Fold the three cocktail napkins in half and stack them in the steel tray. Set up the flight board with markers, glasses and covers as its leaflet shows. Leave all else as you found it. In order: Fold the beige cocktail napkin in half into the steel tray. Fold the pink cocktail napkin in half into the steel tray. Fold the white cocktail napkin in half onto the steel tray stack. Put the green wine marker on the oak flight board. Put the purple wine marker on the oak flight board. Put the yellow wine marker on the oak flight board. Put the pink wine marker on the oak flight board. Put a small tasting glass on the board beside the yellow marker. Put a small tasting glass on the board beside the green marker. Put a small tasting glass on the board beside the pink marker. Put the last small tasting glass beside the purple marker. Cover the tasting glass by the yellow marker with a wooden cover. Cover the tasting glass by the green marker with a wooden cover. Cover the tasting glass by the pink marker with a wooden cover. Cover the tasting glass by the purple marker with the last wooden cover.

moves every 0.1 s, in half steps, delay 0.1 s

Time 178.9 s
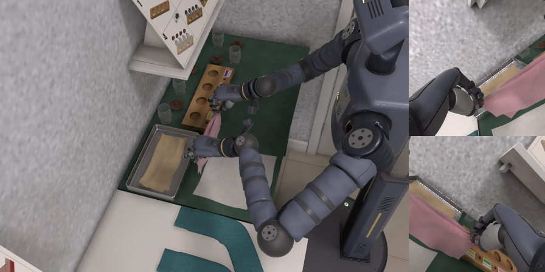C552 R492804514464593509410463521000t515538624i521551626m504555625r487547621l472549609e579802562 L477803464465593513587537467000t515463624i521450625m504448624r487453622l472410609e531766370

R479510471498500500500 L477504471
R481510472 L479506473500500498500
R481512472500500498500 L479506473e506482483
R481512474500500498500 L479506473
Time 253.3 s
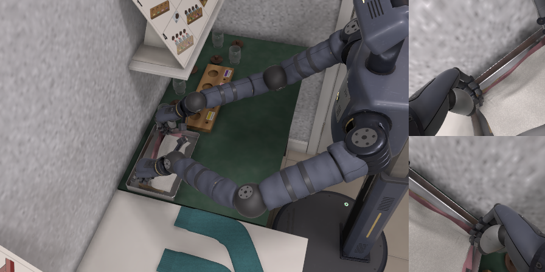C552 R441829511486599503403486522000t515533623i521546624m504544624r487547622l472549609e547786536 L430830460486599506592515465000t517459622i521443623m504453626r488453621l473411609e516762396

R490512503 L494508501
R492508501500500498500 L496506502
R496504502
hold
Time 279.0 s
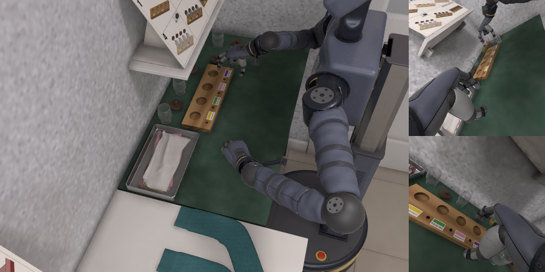C552 R507809573481598507407480532074t515505625i524593626m506594625r490540567l479539560e597801607 L510804461489594533530535411040t515481624i521426625m504426626r487425622l472423610e567732370

R481502542t500514500i500489500m500488500
R481502548498502500500t500513500i500489500m500488500
R480502550498504498500i500489500m500488500
R478500550t500502500i500495500m500495500
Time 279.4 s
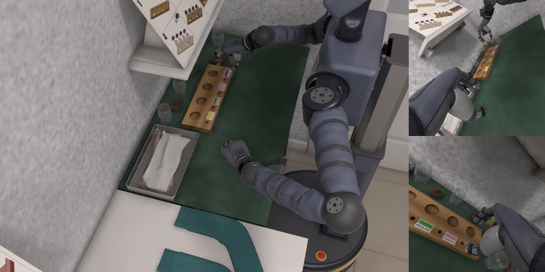C552 R503809582482598506408481533045t515519625i524580626m506579625r490540567l479539560e598798611 L510804461489594533530535411040t515481624i521426625m504426626r487425622l472423610e567732370

R478500550500502498500t500501500i500494500m500495500
R478500550t500505499i500496499m500497499r500500499l500500499
R480502550500502498500t500501500i500497500m501498500l501500500
R481502548t501508498i500496499m500496499l500500499
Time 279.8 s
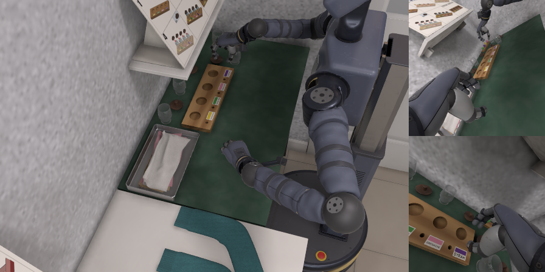C552 R499809593484598506408482535035t515523624i524572625m506573625r490540566l479539559e598795615 L510804461489594533530535411040t515481624i521426625m504426626r487425622l472423610e567732370

R479502548498504500500t500498500i500501500m500500501l500500501
R479500546i500501500
R483502540500502498500
R488502531m500501500
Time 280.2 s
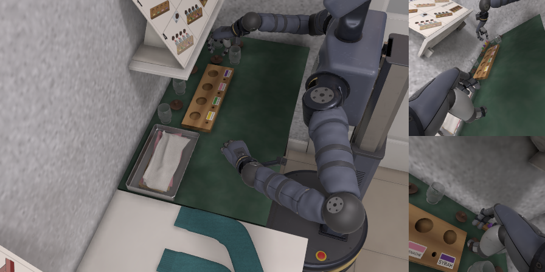C552 R494810603485599506408484537034t515522624i524572625m506572626r490540566l479539560e597792617 L510804461489594533530535411040t515481624i521426625m504426626r487425622l472423610e567732370

R489500523
R494498515
R497500508500502500500
hold
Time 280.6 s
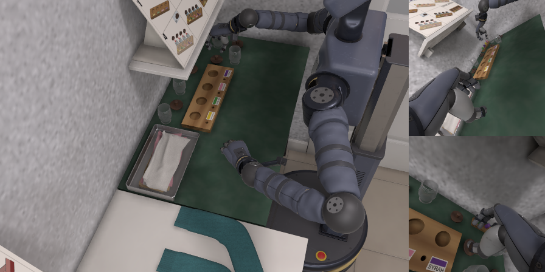C552 R493810607485599506408484537036t515521624i524573625m506573626r490540566l479539560e596791619 L510804461489594533530535411040t515481624i521426625m504426626r487425622l472423610e567732370

hold
hold
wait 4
Re499524476
Re495544451
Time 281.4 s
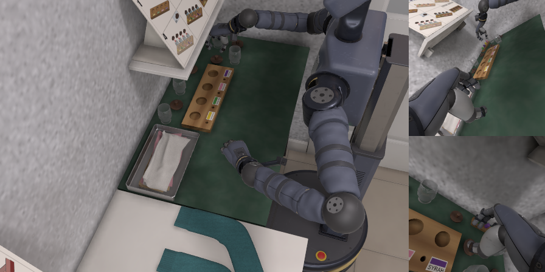C552 R493810607485599506409484538036t515521624i524573625m506573625r490540566l479539560e596791618 L510804461489594533530535411040t515481624i521426625m504426626r487425622l472423610e567732370

R500500498e491550441
Re489546438
Re485544436
Re487532450
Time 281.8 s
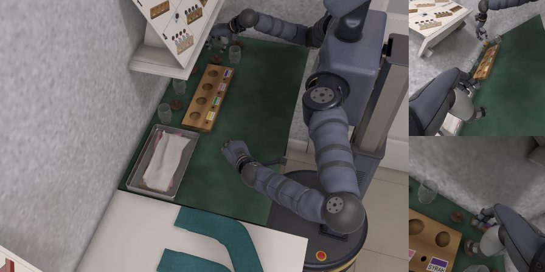C552 R493810607485599506409484538036t515521624i524573625m506573625r490540566l479539560e594800607 L510804461489594533530535411040t515481624i521426625m504426626r487425622l472423610e567732370

hold
hold
hold
R497500506t500503500i500497500m500497500
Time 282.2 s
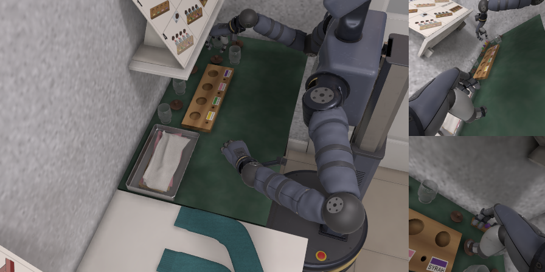C552 R493810607485599506409484538036t515521624i524573625m506573625r490540566l479539560e592804601 L510804461489594533530535411040t515481624i521426625m504426626r487425622l472423610e567732370

R493502511t501508499i500496500m500496499l500500499
R486506517502502502500t500503500i500497500m500497500
R483508522502504504500t501509498i500495499m500495498r500500499
R479508528502506504500t499498501i501500500m501500500r500500501
